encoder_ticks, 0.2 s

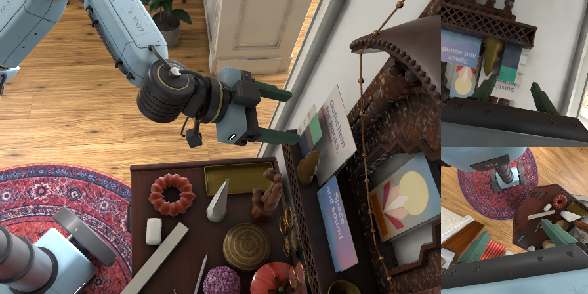R joints 160 -4 -115 61 -17 106 -121, 288 47 522, 0 0 -100, 0 100 0, 110. L joints -19 133 23 96 60 -62 86, 551 518 450, 69 64 -34, -68 73 -1, 72. Torso joints 496. Camera 636 152 987, -22 41 -88, 78 62 10
3872,2000,743,2740,1858,3256,676,110,1836,3562,2307,3142,2728,1339,3029,72,496

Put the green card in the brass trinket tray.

3871,1999,742,2738,1857,3257,675,110,1822,3567,2312,3118,2734,1349,3019,72,496
